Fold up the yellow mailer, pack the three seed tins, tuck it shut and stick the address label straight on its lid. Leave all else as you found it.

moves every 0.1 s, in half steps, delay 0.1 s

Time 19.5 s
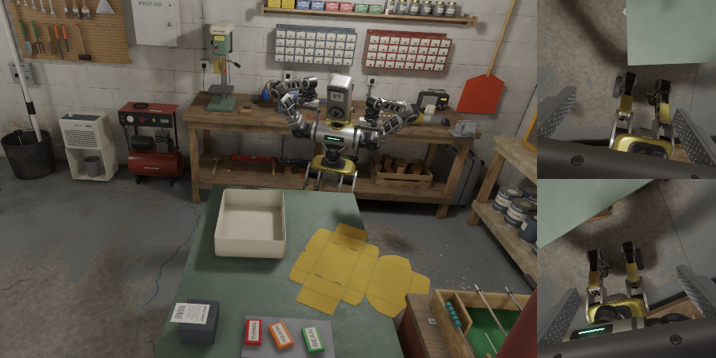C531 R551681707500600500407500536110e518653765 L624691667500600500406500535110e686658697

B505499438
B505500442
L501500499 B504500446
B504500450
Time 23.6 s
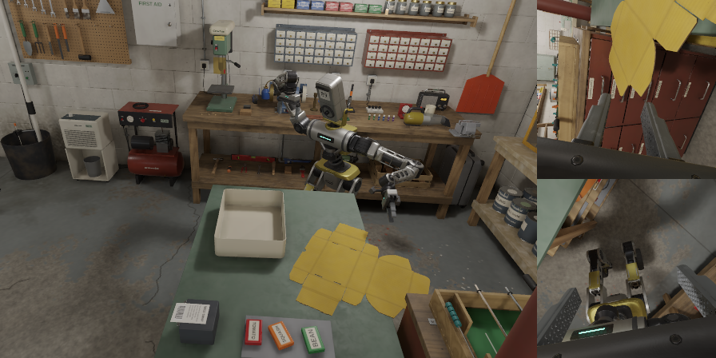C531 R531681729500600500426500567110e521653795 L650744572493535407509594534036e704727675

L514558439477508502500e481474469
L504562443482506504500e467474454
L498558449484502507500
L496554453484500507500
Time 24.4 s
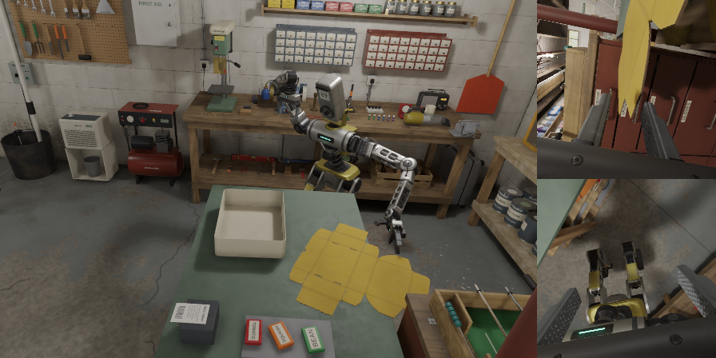C531 R531681729500600500426500567110e521653795 L652765550486511402506599510036e687717656

L492504457e461518477
L495504460e466518483
L498504472
hold
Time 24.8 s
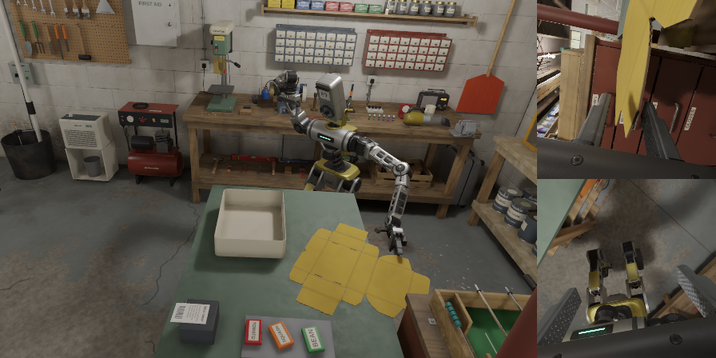C531 R531681729500600500426500567110e521653795 L650767540486510402505599509036e676721650

hold
L500498500
L500500500500500500492
hold
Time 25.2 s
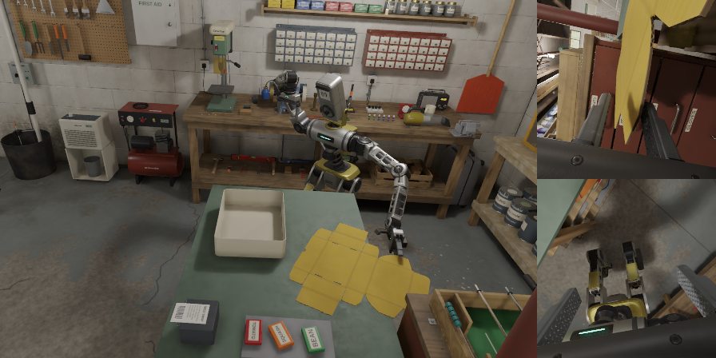C531 R531681729500600500426500567110e521653795 L650767539486510402505599509036e676721650

L500500500500500500492
L500500500500500500492
L500500500500500500492
L500500500500500500492
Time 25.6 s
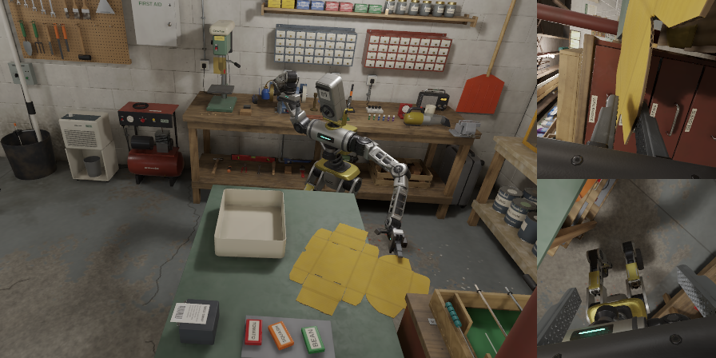C531 R531681729500600500426500567110e521653795 L650768539486510402505599509020e676721650

L500500500500500500493
L500500500500500500495
L500500500500500500497
hold
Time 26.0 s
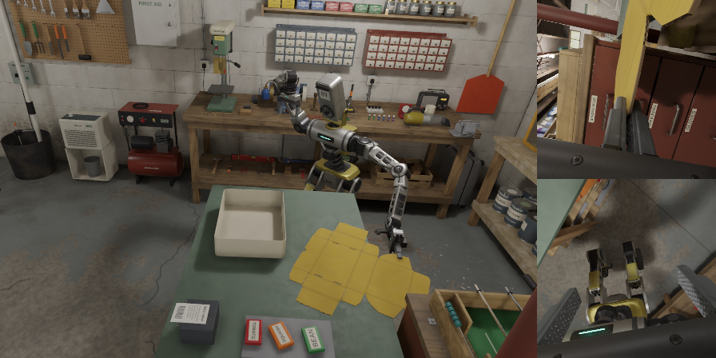C531 R531681729500600500426500567110e521653795 L650768539486510402505599509004e676721650

L500500500500500500497
hold
hold
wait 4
L508500514500504500500
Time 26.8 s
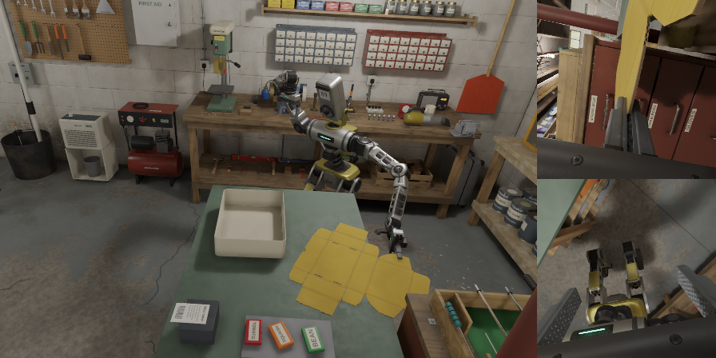C531 R531681729500600500426500567110e521653795 L650768539486510402505599509002e676721650

L519500534500510500500e550502532
L525498543500514500500e562504541
L523498539500514500500
L518500533500512500500
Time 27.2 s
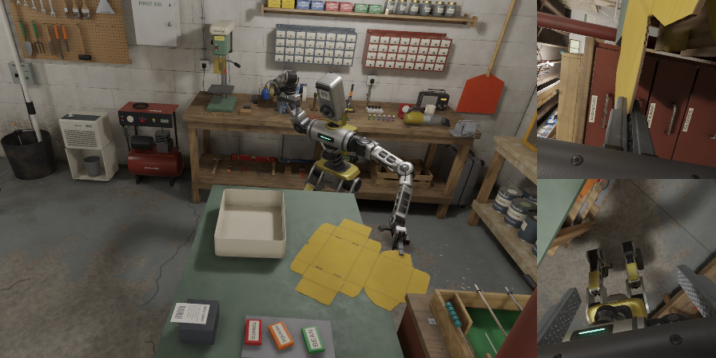C531 R532681729500600500426500567110e521653795 L655767547477510403506599509002e687721657

L516500531500510500500
L516500531500508500500
L514500531500508500500
L514500531500510500500
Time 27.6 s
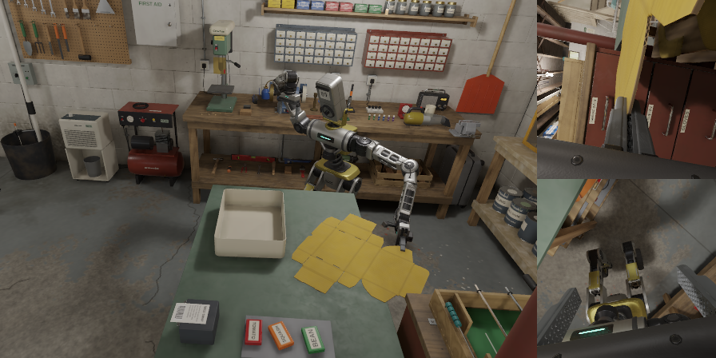C531 R531681729500600500426500567110e521653795 L658767554471510405506599509002e693720662

L514500531500510500500
L515500530500510500500
L512500530500512500500
L512500530500512500500
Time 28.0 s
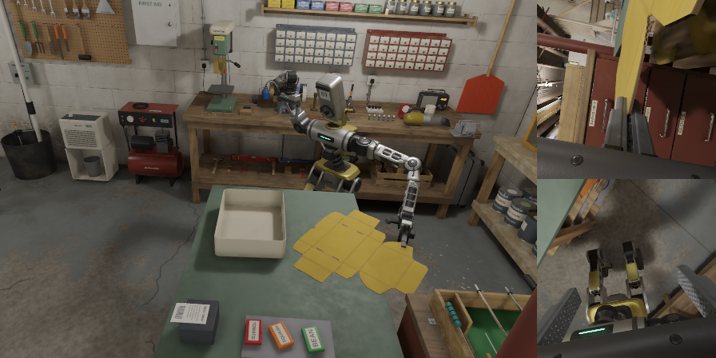C531 R531681729500600500426500567110e521653795 L661767560463510408507599508002e698719667

L509500527500512500500
L508500526500512500500
L507500524500512500500
L504500524500514500500
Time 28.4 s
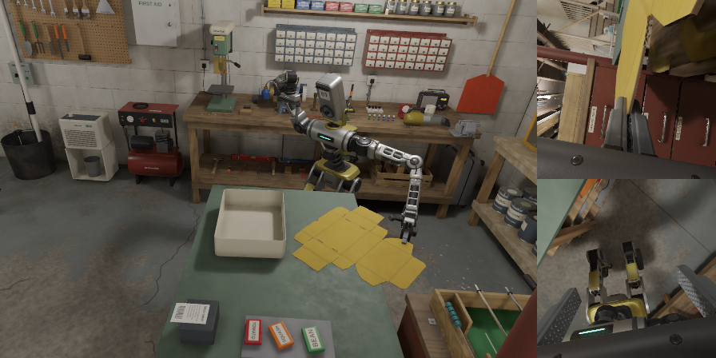C531 R531681729500600500426500567110e521653795 L663767566455510411507599507002e701718670

L501500524500514500500
L500500523500514500500
L497500520500516500500
L495500518500516500500
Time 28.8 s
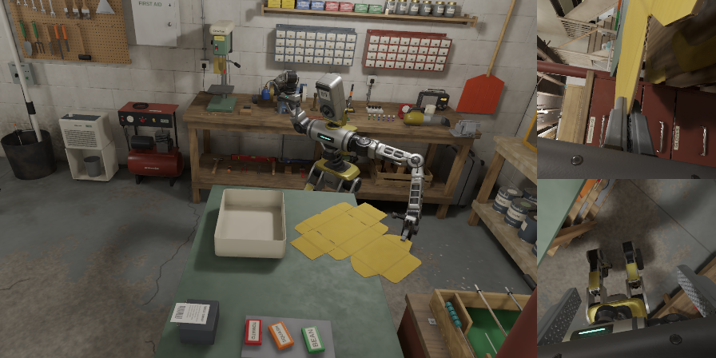C531 R531681729500600500426500567110e521653795 L663767571445510417508599506002e702717672

L494500520500516500500
L491498520500516500500
L490500521500518500500
L488500522500518500500
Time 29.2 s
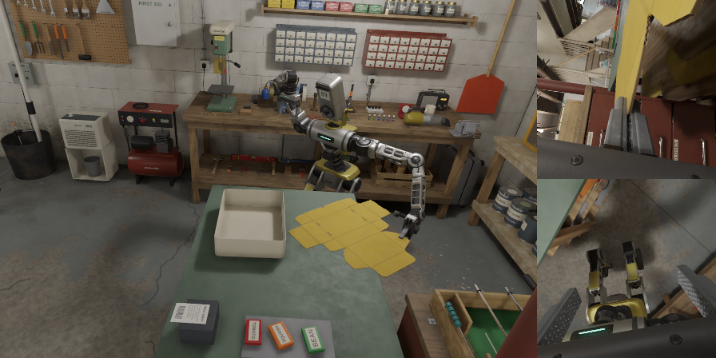C531 R531681729500600500426500567110e521653795 L661767575435510425509599505002e703716672

L487500521500516500500
L487500521500516500500
L483500522500518500500
L478500521500520500500
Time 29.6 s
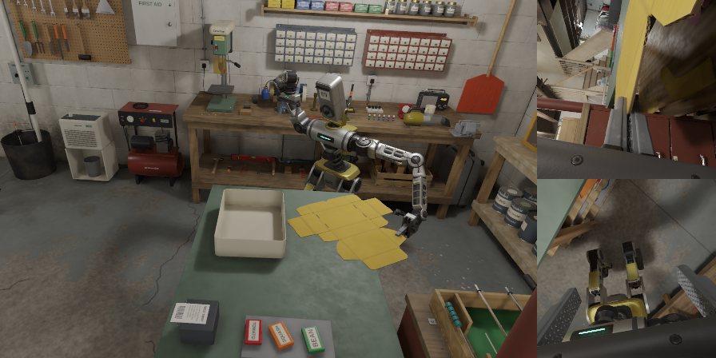C531 R531681729500600500426500567110e521653795 L658767580425510434509599504002e702716672

L474500519500520500500
L471500519500520500500
L469500519500520500500
L463500519500522500500
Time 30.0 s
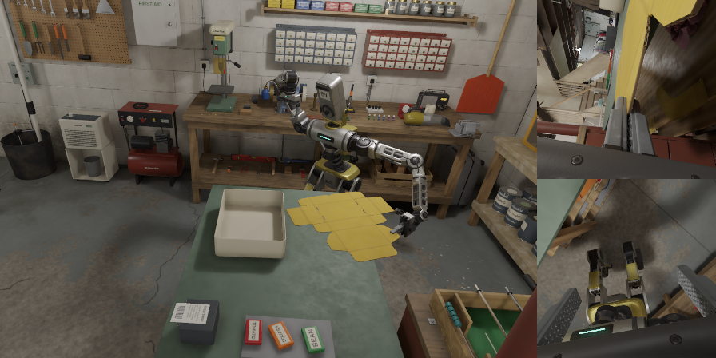C531 R531681729500600500426500567110e521653795 L652767585416510446510599503002e701717670

L460500519500522500500
L459500521500524500500
L456500523500524500500
L459500523500520500500
